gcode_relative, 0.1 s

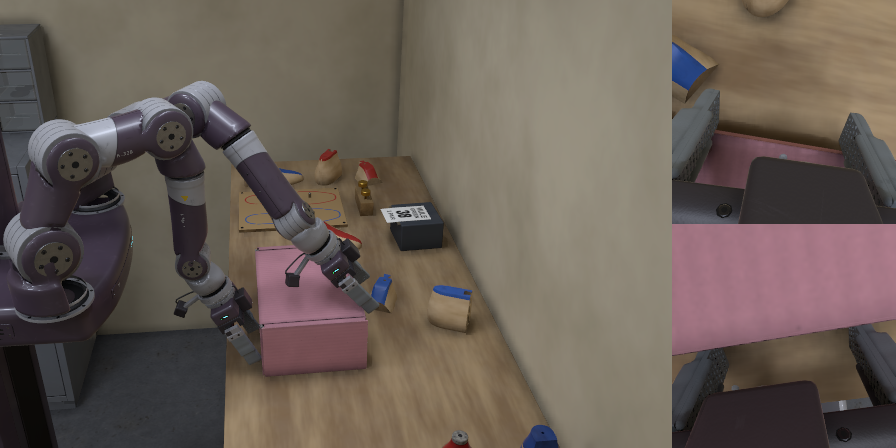R 387 -64 26, 45 0 -89, 2 -100 1, 94. L 620 -50 123, 63 3 -78, 3 -100 -2, 94. Base. Camera 421 -1293 949, 10 88 -47, 99 -11 0

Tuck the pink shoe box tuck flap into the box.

T2 G91 G1 X0.0 Y0.0 Z0.0 A0.0 B0.0 C0.0 S94.0
